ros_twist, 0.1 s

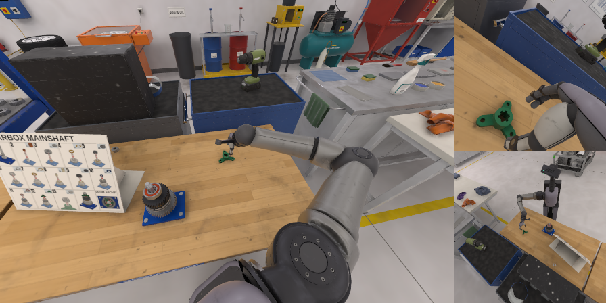R 492 -328 83, 12 17 -98, 82 -58 0, 58, tips 12 4 105, 20 74 105, 5 75 105, -8 34 56. Base. Head -35 48. Camera 115 -48 586, 55 -38 -74, -58 -82 0

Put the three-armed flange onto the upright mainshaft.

twist: {linear: {x: 0.033, y: 0.015, z: -0.039}, angular: {x: 0.00, y: 0.00, z: 0.00}}
gripper: {position: 0.057}
thumb: {thumb_x: -0.001, thumb_y: 0.016, thumb_z: -0.002}
index: {index_x: 0.002, index_y: -0.025, index_z: 0.000}
middle: {middle_x: 0.005, middle_y: -0.022, middle_z: 0.000}
ring: {ring_x: 0.000, ring_y: 0.000, ring_z: 0.000}
cmd_vel: {linear: {x: 0.000, y: 0.000}, angular: {z: 0.00}}
head: {pan: 0.00, tilt: 0.00}
